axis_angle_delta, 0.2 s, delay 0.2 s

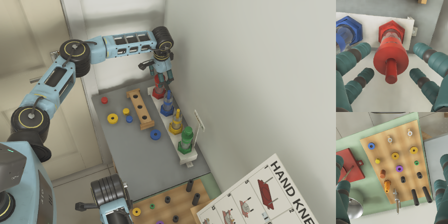R 285 30 282, 0 0 -100, 0 100 0, 112, tips 19 -66 131, 19 66 131, -19 66 131, -19 -66 131. L 459 603 158, 1 0 -100, -38 92 0, 49, tips 19 33 131, 19 -33 131, -19 -32 131, -19 32 131. Base. Camera 359 -248 1308, 9 51 -85, 100 -8 5

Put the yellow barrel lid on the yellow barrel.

right position: -0.1 -0.1 0.0; rotation: 0.82 -0.56 -0.10 0.1; index: 0.0 0.0 0.0; middle: 0.0 0.0 0.0
left position: -4.9 -2.3 3.0; rotation: 0.26 -0.23 -0.94 0.5; gripper: 5.0; thumb: -0.1 0.0 0.1; index: 0.0 -0.1 0.1; middle: 0.0 -0.1 0.0; ring: 0.0 0.2 0.0
base: 0.0 0.0 0.0
